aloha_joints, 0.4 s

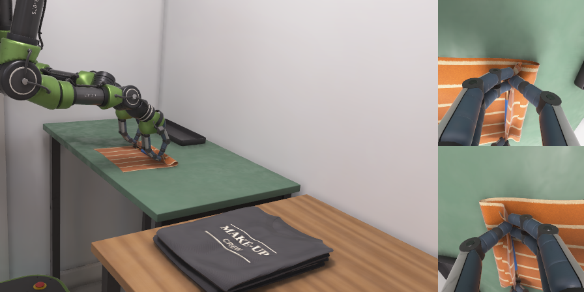R joints -9 -21 105 -17 -30 -159, 442 -189 33, 26 -1 -97, -96 3 -26, 0, tips 0 -7 145, 12 4 147, -12 4 147. L joints -41 -8 94 -44 -48 -122, 452 1 34, 26 -1 -97, 97 -4 26, 0, tips 0 6 145, 12 -5 147, -12 -5 147. Torso joints 748. Base. Camera -342 -1498 534, 60 75 -28, 80 -60 10
[-0.719, -0.135, 1.636, -0.771, -0.830, -2.124, 0.00, 0.000, 0.006, 0.145, 0.012, -0.005, 0.147, -0.012, -0.005, 0.147, -0.150, -0.364, 1.824, -0.297, -0.523, -2.777, 0.00, 0.000, -0.007, 0.145, 0.012, 0.004, 0.147, -0.012, 0.004, 0.147, 0.748, 0.000, 0.000, 0.000]

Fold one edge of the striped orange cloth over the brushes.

[-0.726, -0.146, 1.650, -0.773, -0.838, -2.121, 0.08, 0.000, 0.018, 0.145, 0.012, -0.017, 0.147, -0.012, -0.017, 0.147, -0.153, -0.377, 1.839, -0.301, -0.527, -2.772, 0.08, 0.000, -0.018, 0.145, 0.012, 0.017, 0.147, -0.012, 0.017, 0.147, 0.748, 0.000, 0.000, 0.000]
